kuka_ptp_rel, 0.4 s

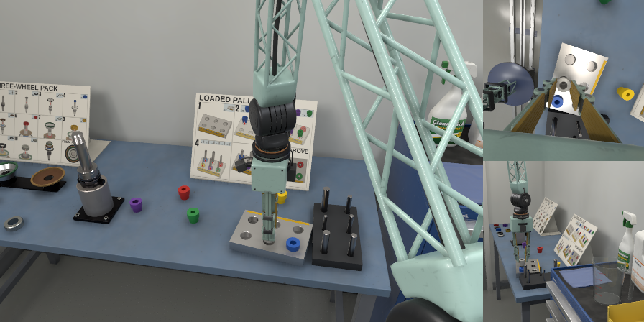R joints 64 45 128 -2 7 -62, 286 -531 87, -1 0 -100, 0 -100 0, 36. Torso joints 232. Base. Camera 216 219 816, 16 -81 -56, -98 -17 -2

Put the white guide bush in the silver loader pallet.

PTP_REL {A1 0.00, A2 0.51, A3 -0.03, A4 -0.21, A5 -0.48, A6 0.21}
GRIP(26.9)
